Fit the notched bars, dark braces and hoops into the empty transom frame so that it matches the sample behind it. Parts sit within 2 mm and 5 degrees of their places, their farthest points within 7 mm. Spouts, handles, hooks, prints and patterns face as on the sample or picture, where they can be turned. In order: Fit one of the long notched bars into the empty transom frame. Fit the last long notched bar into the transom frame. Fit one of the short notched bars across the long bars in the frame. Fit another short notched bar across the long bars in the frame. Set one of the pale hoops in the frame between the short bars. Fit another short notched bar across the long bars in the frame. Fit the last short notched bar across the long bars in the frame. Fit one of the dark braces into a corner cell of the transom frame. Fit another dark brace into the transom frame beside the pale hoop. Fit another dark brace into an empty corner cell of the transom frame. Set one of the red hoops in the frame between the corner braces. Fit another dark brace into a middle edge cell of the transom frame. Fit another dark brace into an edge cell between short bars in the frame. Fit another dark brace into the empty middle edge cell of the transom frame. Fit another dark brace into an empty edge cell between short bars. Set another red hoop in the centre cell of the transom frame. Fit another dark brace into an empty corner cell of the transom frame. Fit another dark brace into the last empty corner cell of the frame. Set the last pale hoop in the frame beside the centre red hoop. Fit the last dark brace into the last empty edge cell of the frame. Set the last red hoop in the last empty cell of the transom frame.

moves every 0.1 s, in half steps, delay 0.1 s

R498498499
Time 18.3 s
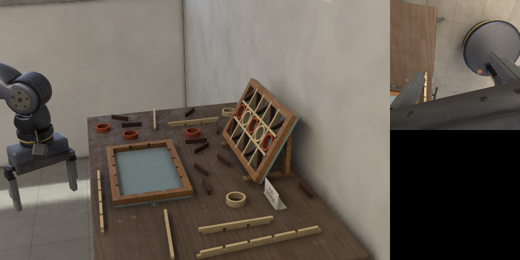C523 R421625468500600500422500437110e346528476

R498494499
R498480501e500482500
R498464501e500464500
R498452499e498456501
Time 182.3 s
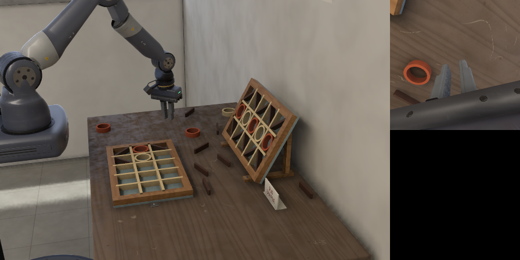C523 R474666677504600507411500546017e427542640

R552500610505500496500
R551502608505500496500
R551504606505498496500
R545504591505498496500
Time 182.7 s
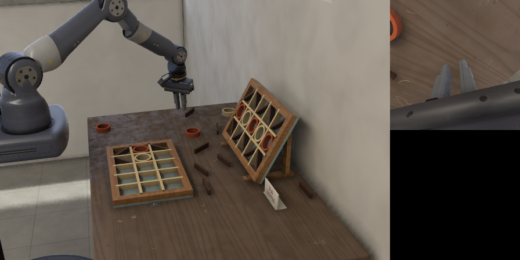C523 R485667702506599510411501545017e430556651

R538506576506500498500
R528508554
R515510531
R508506514501500498500
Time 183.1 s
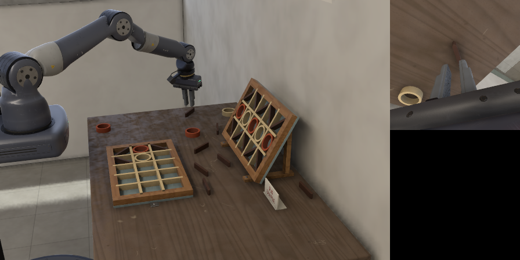C523 R492669718506599512411500545017e432573658

R503500503
hold
hold
hold
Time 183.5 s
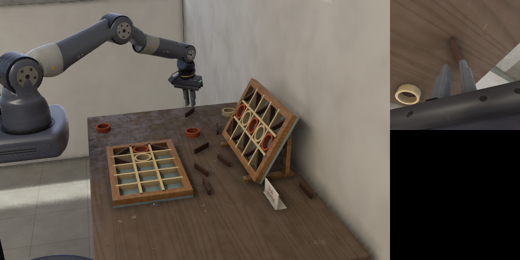C523 R493669719507599513411500545017e432577659

hold
hold
R499496496
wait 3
R495516504500500500505
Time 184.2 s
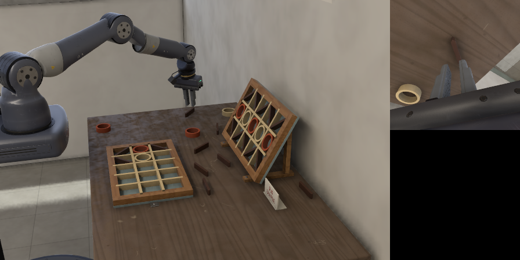C523 R493669719507599513411501545017e432576659

R490534507500498500500
R491540507
R497532503
R498524499
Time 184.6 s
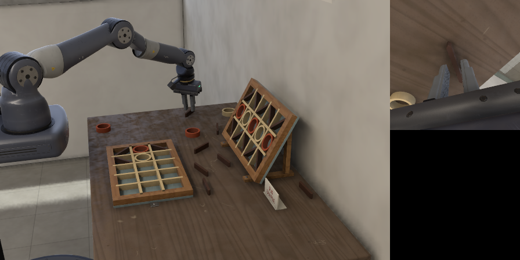C523 R492676720507599513410501544022e432581660

R498514499
R498504499
hold
hold
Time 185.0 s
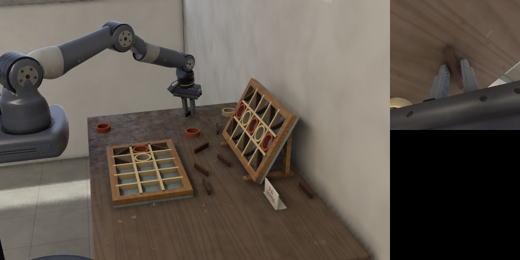C523 R491679720507599513410500544022e433584660

hold
R499498498500500500478
hold
hold
hold
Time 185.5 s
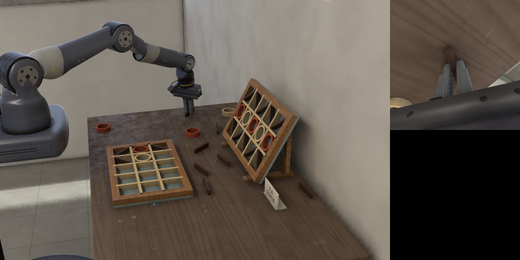C523 R492679720507599513410500544008e433584660

hold
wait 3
R499480498
R496464493502498499500
R486456466502488499500
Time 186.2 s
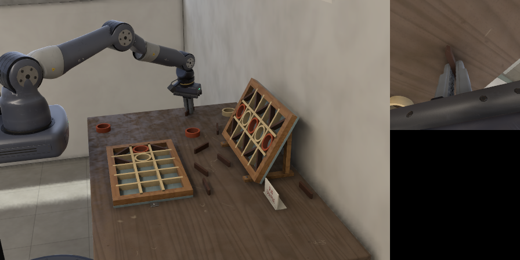C523 R492677720507599513410501544007e433583660

R474462439500476500500
R465472414500460500500
R458484402498446501500
R457490400498440501500
